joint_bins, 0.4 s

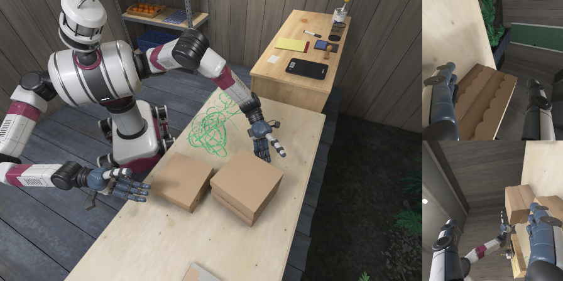R joints 95 31 108 101 56 8 19, 721 88 220, 45 89 2, -5 5 -100, 126, tips 0 -75 145, 23 74 147, 0 74 147, -23 74 147. L joints 154 17 -44 102 129 -61 48, 704 576 109, 88 6 -47, 46 12 88, 126, tips 0 75 145, 23 -74 147, 0 -74 147, -23 -74 147. Torso joints 63. Camera 1114 235 806, -62 16 -76, 30 95 -5

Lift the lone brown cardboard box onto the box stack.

124 128 127 127 126 125 126 255 128 128 128 128 128 128 128 128 128 128 128 128 136 139 104 162 92 49 96 255 128 128 128 128 128 128 128 128 128 128 128 128 127
